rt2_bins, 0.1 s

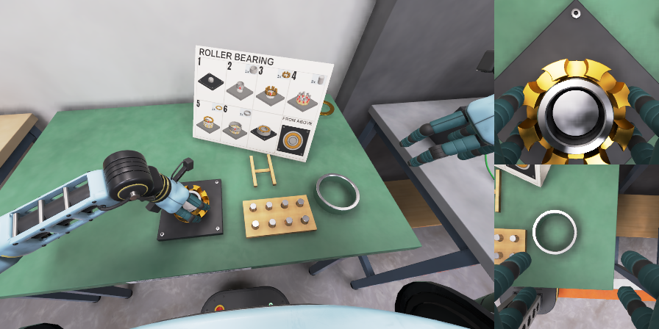R 322 -359 280, 31 2 -95, 6 -100 0, 78, tips 19 -48 131, 19 47 131, -19 47 131, -19 -47 131. L 377 128 45, 22 -22 -95, -70 -71 1, 84, tips 19 49 131, 19 -51 132, -19 -50 132, -19 50 132. Base. Camera 126 -7 539, 59 -5 -80, -9 -100 0

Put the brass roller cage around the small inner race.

0 128 128 128 128 128 128 76 128 128 128 128 128 128 128 128 128 128 128 128 128 128 127 128 128 128 98 128 128 128 128 128 128 128 128 128 128 128 128 128 128 128
